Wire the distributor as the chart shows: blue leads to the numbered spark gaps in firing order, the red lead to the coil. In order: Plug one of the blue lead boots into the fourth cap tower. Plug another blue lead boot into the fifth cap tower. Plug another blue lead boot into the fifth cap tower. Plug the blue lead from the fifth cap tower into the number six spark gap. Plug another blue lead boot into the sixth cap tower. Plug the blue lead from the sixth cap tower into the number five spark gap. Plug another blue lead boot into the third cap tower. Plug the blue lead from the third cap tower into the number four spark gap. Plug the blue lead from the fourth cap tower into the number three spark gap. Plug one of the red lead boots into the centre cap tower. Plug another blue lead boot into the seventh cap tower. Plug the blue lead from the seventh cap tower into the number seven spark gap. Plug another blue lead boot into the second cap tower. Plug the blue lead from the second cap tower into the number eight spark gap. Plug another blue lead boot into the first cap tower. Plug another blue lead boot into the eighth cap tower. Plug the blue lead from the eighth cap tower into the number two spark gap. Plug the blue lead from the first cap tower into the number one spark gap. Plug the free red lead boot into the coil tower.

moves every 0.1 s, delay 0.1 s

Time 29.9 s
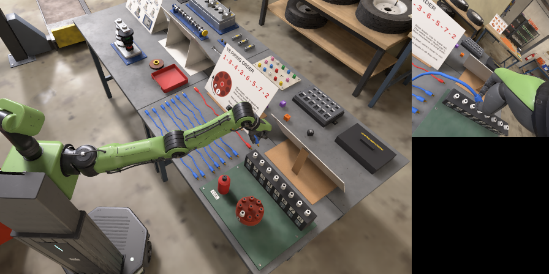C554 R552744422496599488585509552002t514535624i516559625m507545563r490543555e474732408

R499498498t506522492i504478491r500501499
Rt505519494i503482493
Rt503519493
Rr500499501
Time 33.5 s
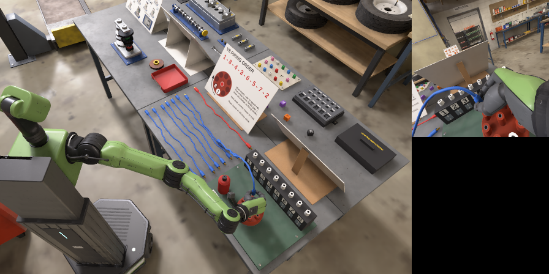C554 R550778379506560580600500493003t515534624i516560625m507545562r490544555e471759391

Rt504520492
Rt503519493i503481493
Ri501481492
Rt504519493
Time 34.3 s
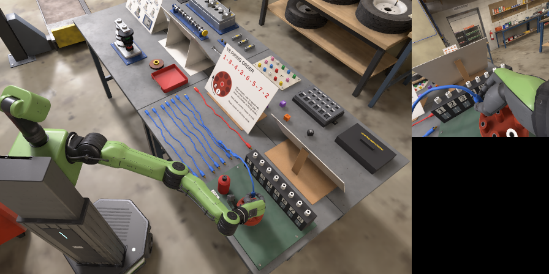C554 R550780379506561579600500493004t515534624i517560625m507545563r490543556e471760390

hold
hold
hold
hold
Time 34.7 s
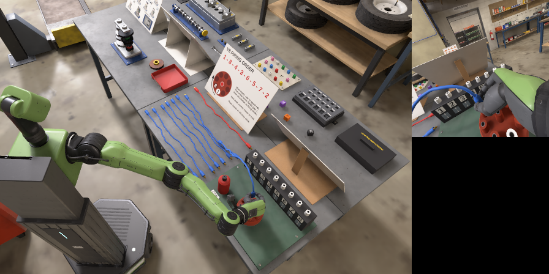C554 R550780379505561579600500493004t515534624i517560625m507545563r490543556e471760390

hold
Rt505519493
hold
hold
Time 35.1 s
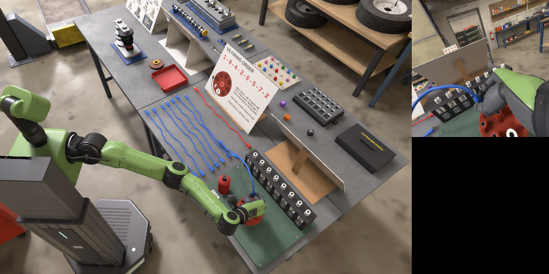C554 R550780379505561579600500493004t515534624i517559625m507545563r490543556e471760390

hold
hold
hold
hold
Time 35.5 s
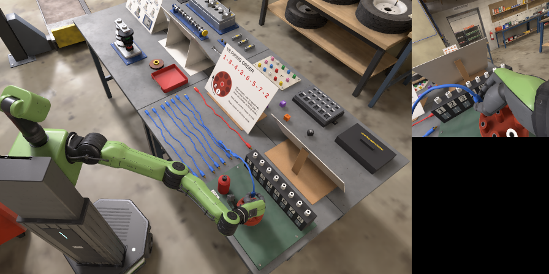C554 R550780379505561579600500493004t516534624i517559625m507545563r490543556e471760390

hold
hold
hold
hold
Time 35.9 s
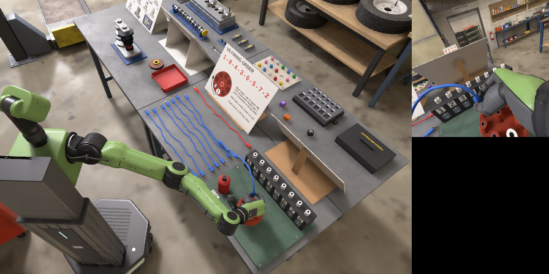C554 R550780379505561579600500493004t516534624i517559625m507545563r490543556e471760390

hold
hold
R499501502
R499502503501499500500e500501500
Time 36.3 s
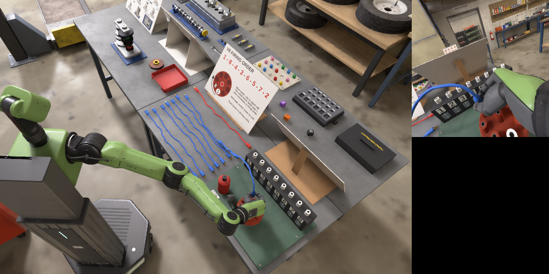C554 R550780379505561579600500493004t516534624i517559625m507545563r490543556e471760390

R499503503
R500503502500499500500
R499507500
R500505500
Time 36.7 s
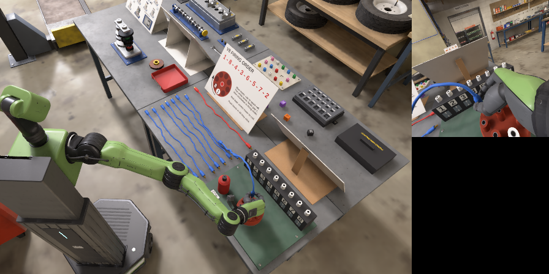C554 R550782380504560580600500495004t516534624i517559625m507545563r490543556e471760390

R500505500
R499503500
R499502500
R499502500
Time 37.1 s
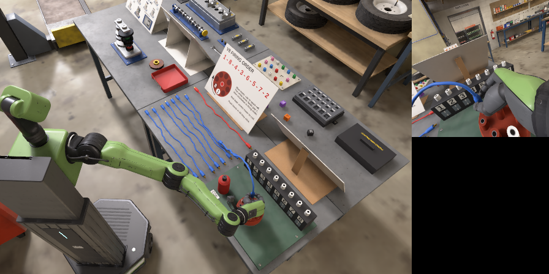C554 R550784379504560580600500495004t516534624i517559625m507545563r490543556e471761390

R499503500
Rt504522492i503480492
Rt504526490i503476489
Rt505530487i504472486
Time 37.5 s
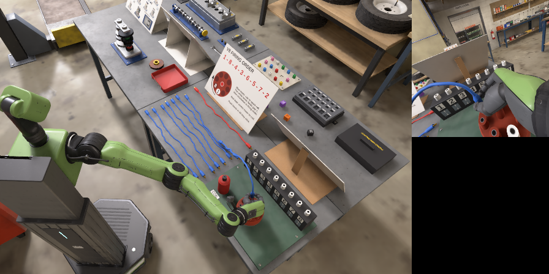C554 R549784380504560580600500495003t516534624i519559625m507545563r490543556e471761390

Rt504522491i501478490m500500499r500500499
Rt504521492i501479491
Rt506525490i505476490
Rt506529487i506472487
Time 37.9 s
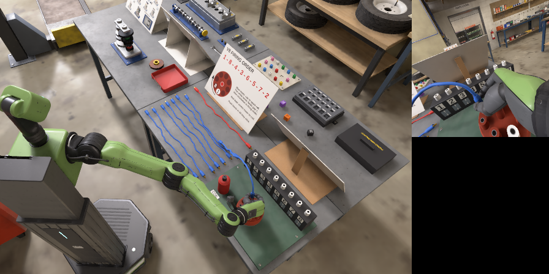C554 R550784380504560580600500495003t516534624i516559625m507545562r490543555e471761390

Rt506533484i507469484m500500501r500500501
Rt506536481i507465480
Rt506538480i508464479
Rt507539479i509462477
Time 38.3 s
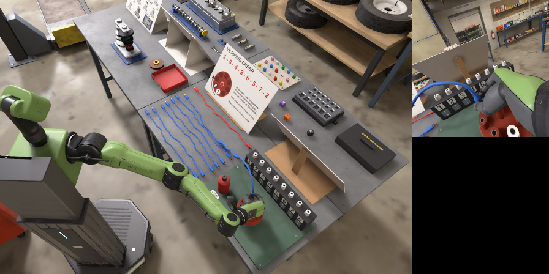C554 R550784380504560580600500495003t516535624i516560625m507545563r490543556e471762390

R499502499
R499502498
R499503498
R499504498
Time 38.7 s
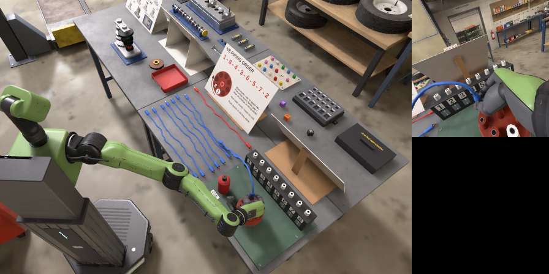C554 R549784379505560580600500495002t516535624i516560625m507545563r490543556e471762390

R499505498
R499505498
hold
R499504499500500501500
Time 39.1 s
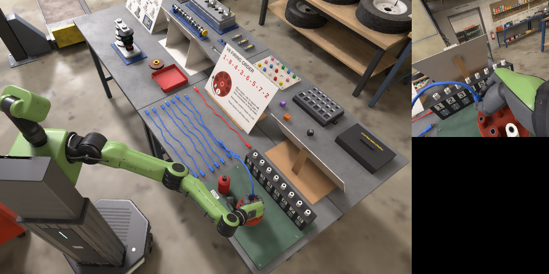C554 R549785379505560580600499494002t516535624i516560625m507545563r490543556e471762390

hold
R499503498
hold
hold
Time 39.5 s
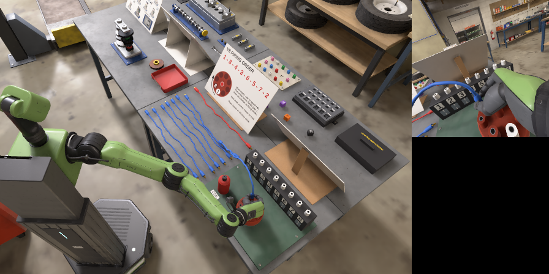C554 R549785379505560580600500494002t516535624i516560625m507545563r490543556e471762390

hold
hold
R499503499t506538479
hold
R499505499
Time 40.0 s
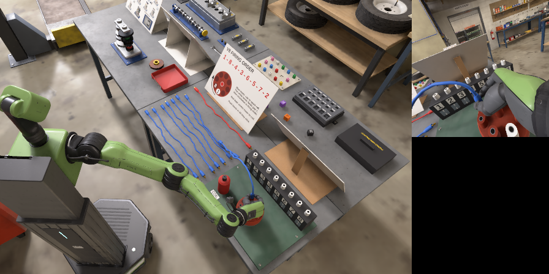C554 R549785379505560580600500494002t516535624i516560625m507545563r490543556e471762390

R498507498
R498509498
R498511498t505537480
R497512499500499501500
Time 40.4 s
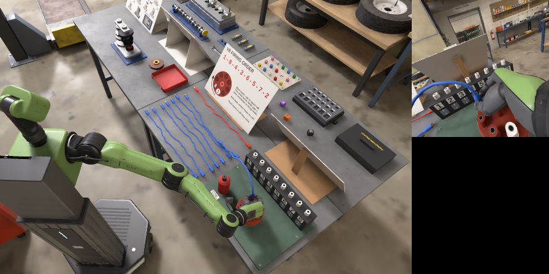C554 R549786379505560580600499494002t517536623i516561625m507545563r490543556e471763390

R497513499t504537479i508460477
R497511499
R497512499
R497512499500499502500
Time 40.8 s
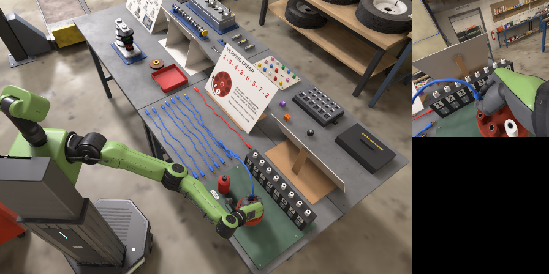C554 R549787379505560580600499495000t517539623i516563626m507545563r490543556e470763390

hold
hold
R501506499500500501500t503530484i506460479
R503502500500501501500t501515494i502480493
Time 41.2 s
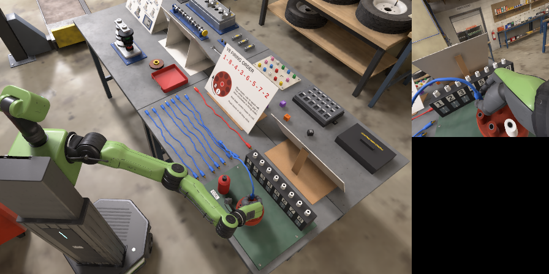C554 R548787379505561579600498496000t517540622i517564626m507545563r490543556e470763390

R504501500t500500499i500501500
R503501500500501501500t500500499i500503500
R502501500500501500500t500500499i500505500
R502499498t500500499i500505500
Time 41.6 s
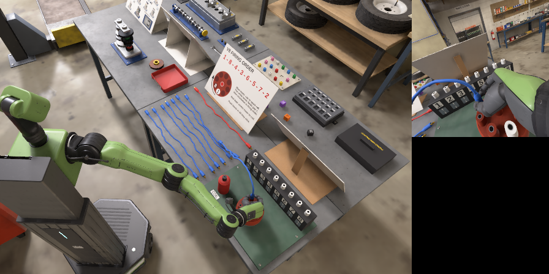C554 R549787379505561579600499495005t517535623i517565625m507545563r490543556e470763390

R501490491500504500500t499495500i499503500m500499504r500499503
R499478483500507500500t498493501i499500500m500498507r500498506
R497463480499508499500t498493501i499498500m500498508r500497507
R497451483497507499500t498496501m499500506r500499506
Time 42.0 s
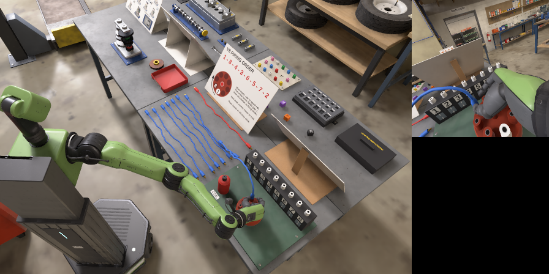C554 R550781374511561579599498488012t516529623i516568625m507543568r490541560e471762390

R498441499493500498500t499499501m499500504
R499436516489493497500i500501500r500500502
R498436527487490497500m500500502r500500502
R496437532486490496500t500499500
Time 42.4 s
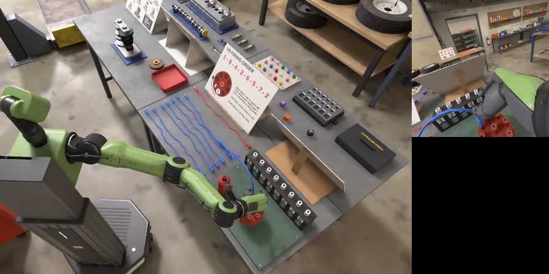C554 R549757375511569571599494491014t515526625i516568626m506543573r490540565e473752391

R495439534486492495500t500498500i499501500
R493439536485493494500
R491442538485494493500
R488443541485495491500
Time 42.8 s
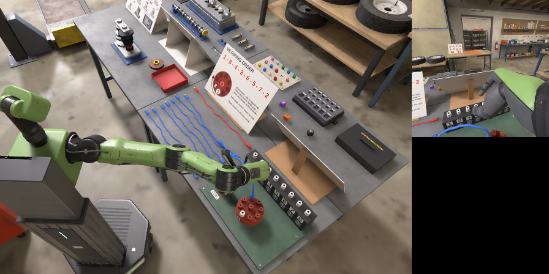C554 R546729391510584553599484505016t515525625i515569626m506543574r490541566e475737401

R486445542485496490500
R484447544485497488500
R481449545486498486500
R478451546486499484500
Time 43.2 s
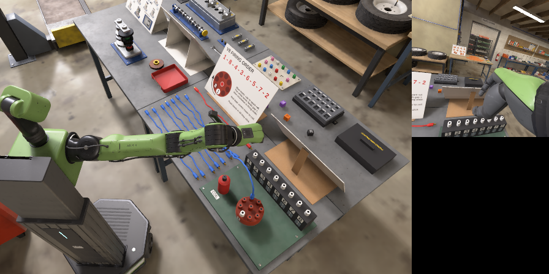C554 R540707409524591535594470514017t515525625i515569626m506543574r490541566e475730412

R474454546488499483500
R471458547489499482500
R467461546490498481500
R462465546491498479500
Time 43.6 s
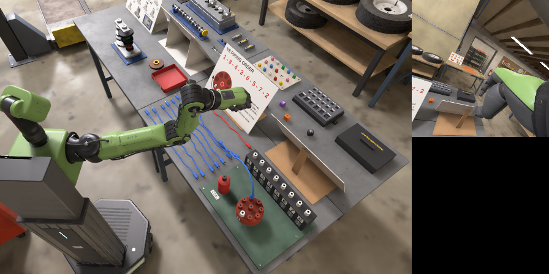C554 R531691425544587521585452521017t515525625i515569626m506543574r490541566e474729421

R457468545493497478500
R454473543495496478500
R450477540496495478500
R446482538497495478500
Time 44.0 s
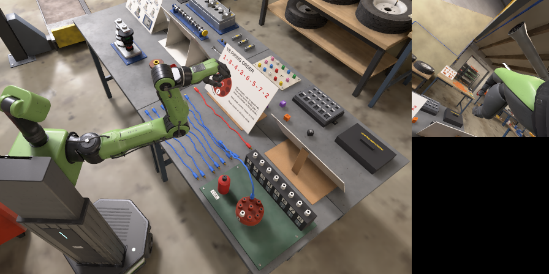C554 R513678443569571515565431530017t515525625i515569626m506543574r490541566e472731432

R442487534499494478500
R440491530500493478500
R440495520502493478500
R443499510503495478500
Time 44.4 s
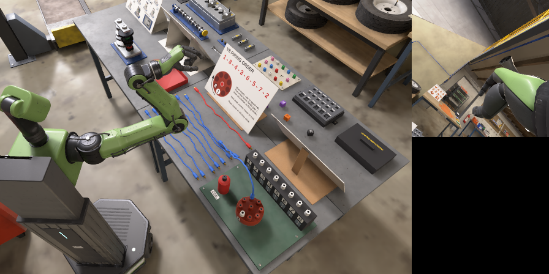C554 R487673458588542522533413536017t515525625i515569626m506543574r490541566e469737442

R453502498502498481500
R467504491500501485500
R483502492500501491500
R494500496
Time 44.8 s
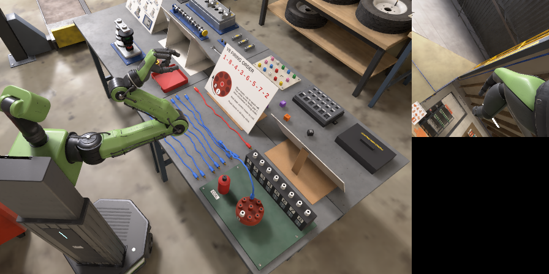C554 R473673457595522523513407535017t515525625i515569626m506543574r490541566e470740441

R499500499500500500500
R500500500
B500500499
B502500495
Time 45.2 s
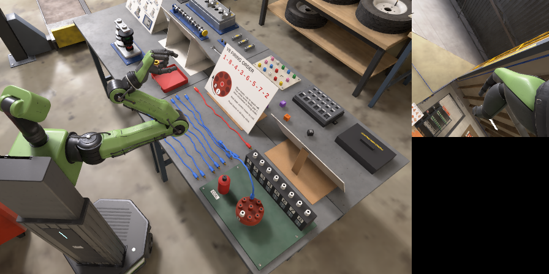C554 R472673456595521523512407535017t515525625i515569626m506543574r490541566e470740440

B504500486
B507500475
B510500463
B513499454
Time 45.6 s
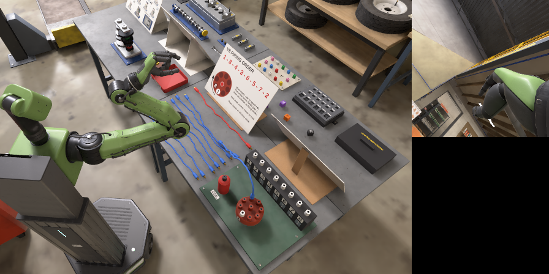C554 R475673452596521518514407534017t515525625i515569626m506543574r490541566e471740437

R500500499 B515499445
B517499438
B519499432
B521499426
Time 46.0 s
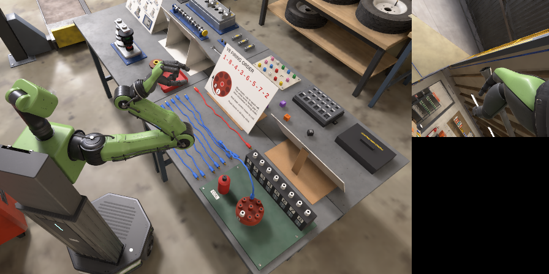C554 R484673436598521502519407531017t515525625i515569626m506543574r490541566e477740424

R501500500 B523498421
B524498417
R500500499 B523498417
B523498417
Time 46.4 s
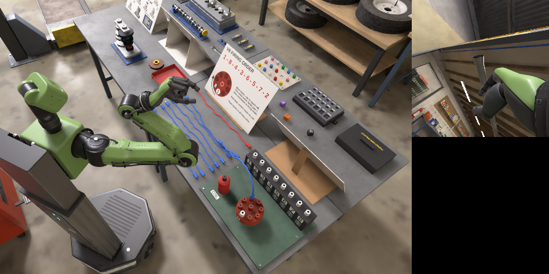C554 R492673413596521480526407526017t515525625i515569626m506543574r490541566e482740403

B523498418
B523498420
B521498425
B520498430
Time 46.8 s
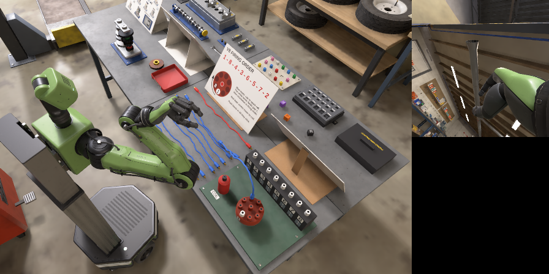C554 R494673385587521455532407518017t515525625i515569626m506543574r490541566e481740376

B518499437
R500500500 B516499444
B513499453
B511499461
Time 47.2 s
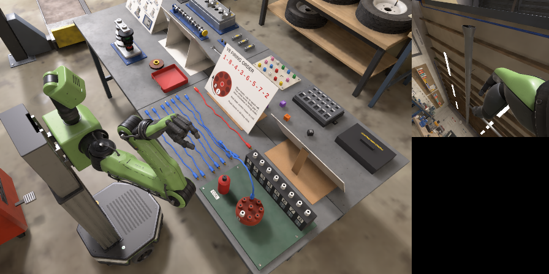C554 R491673368578521441534407513017t515525625i515569626m506543574r490541566e477740360

B508499472
R500500501 B505500482
hold
hold
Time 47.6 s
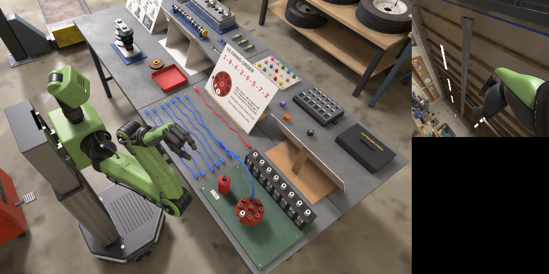C554 R490673362575521437535407511017t515525625i515569626m506543574r490541566e475740355

hold
R509510504497502505500
R521522510493503510500
R531532520493500513500
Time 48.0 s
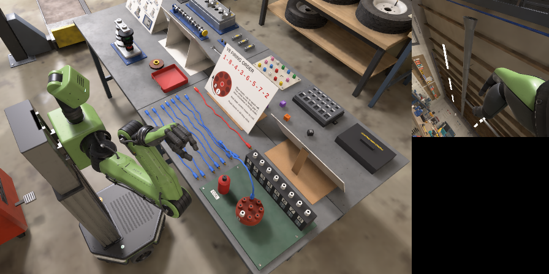C554 R493677364572523434541410514017t515525625i515569626m506543574r490541566e474743353

R535537529495495513500
R534539537498491512500
R531540541500489512500
R528542542502488512500
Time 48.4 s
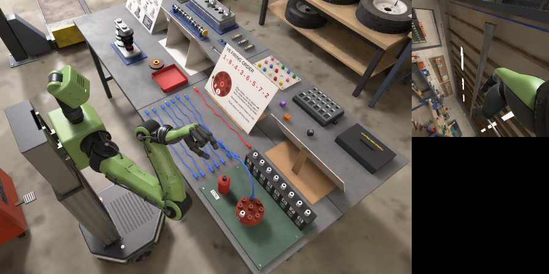C554 R507694378573533440555419523017t515525625i515569626m506543574r490541566e476753358

R527543543504488512500
R524544543506488512500
R521544543507488512500
R519545543508489513500
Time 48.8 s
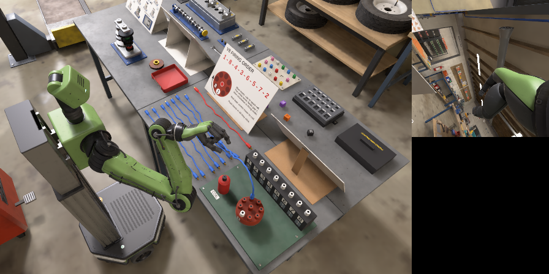C554 R517713396575549456564428527017t515525625i515569626m506543574r490541566e480766371

R517546542508490514500
R515547543509491515500
R513547543509491515500
R511548544509492516500
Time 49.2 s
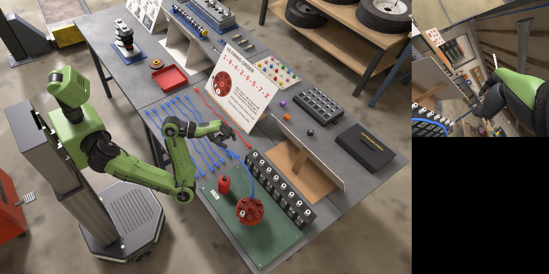C554 R523731411569566471573437528017t515525625i515569626m506543574r490541566e479776382

R508548544508492517500
R506548543508493517500
R504549543508494517500
R503550543508495517500
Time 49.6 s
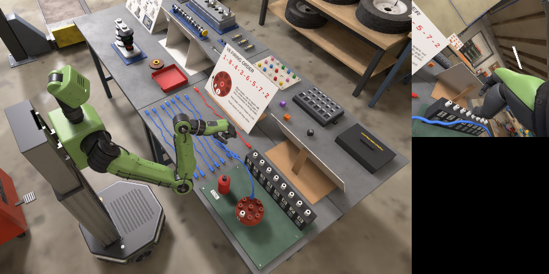C554 R526752430553584486583453530017t515525625i515569626m506543574r490541566e475787398

R501551544507495518500
R499550543506496517500
R496550543506496517500
R494551542505497517500
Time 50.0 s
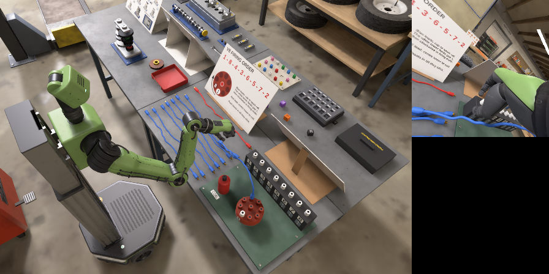C554 R525773448531595497591472532017t515525625i515569626m506543574r490541566e468796411

R493551541504497517500
R492550538504497515500
R491548532503498512500
R494541520502499507500
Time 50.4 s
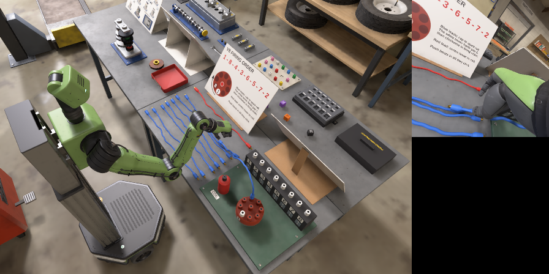C554 R521797466506600504594493535017t515525625i515569626m506543574r490541566e457804422

R498533508
R500519502
hold
R500500501500500500500
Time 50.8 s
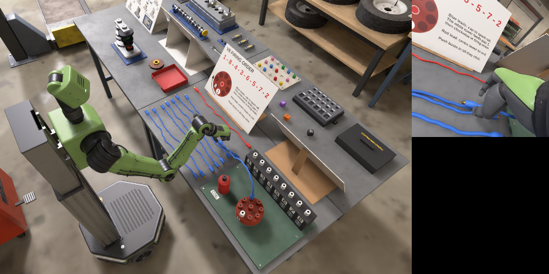C554 R521806468503600505594495535017t515524625i515569626m506543574r490541566e453807422

hold
hold
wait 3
R500506501
R501512502500499500500
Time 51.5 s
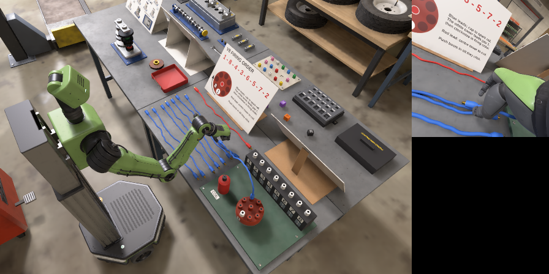C554 R521806468503600505594495535017t515524625i515569626m506543574r490541566e453807422

R501518503
R500520504500499501500
R499518503500499501500
R500514502
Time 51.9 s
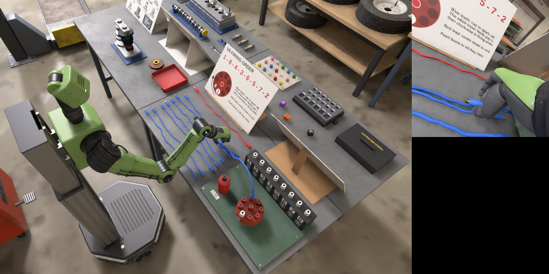C554 R521813469502600505593496536017t515524625i515569626m506543574r490541566e451809421

R500507501
hold
hold
Rt500501500i500499500
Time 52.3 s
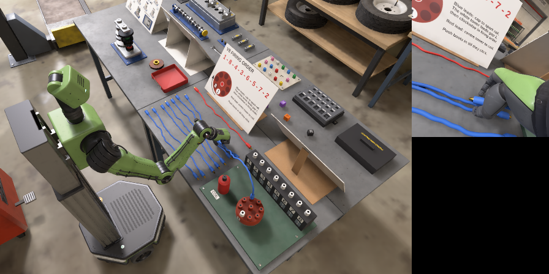C554 R521816469502600505593496537017t515525625i515569626m506543574r490541566e450810421

hold
Rt500506500i500494500
Rt500506500
Rt500506500i500494500
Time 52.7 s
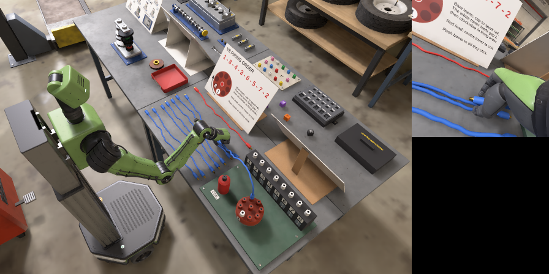C554 R521816469502600505593496537010t515529625i515565626m506543574r490541566e449810421

Rt500505500i500494500
Rt500505500i501494500
Rt500506500i501493500
R500501500t501509497i502490497
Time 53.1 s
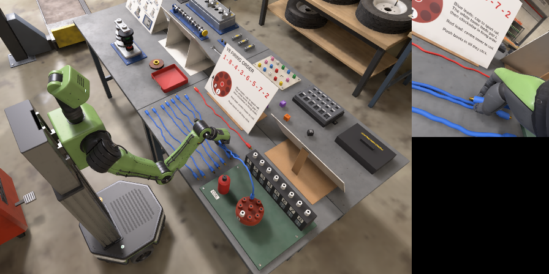C554 R521816469502600505593496537005t515532625i516560626m506543574r490541566e449810421

Rt503527490i505474489m500500497r500500497
R500501500t505541479i508461477
Rt506545476i510458474m500500497r500500497
Rt506543476i509459474m500500497r500500497
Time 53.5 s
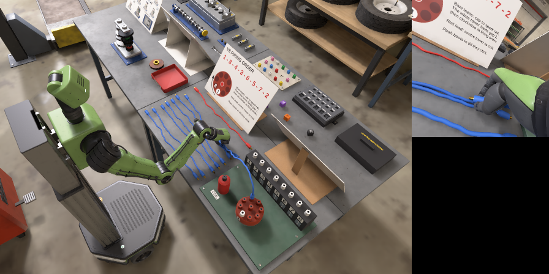C554 R521817469502600505593496537000t515535624i516557625m506543572r490541564e449810421

Rt505536482i508465481m500500497
Rt504528488i506472487m500500497r500500497
Rt502521492i504479491m500500497r500500497
Ri504478491m500500497
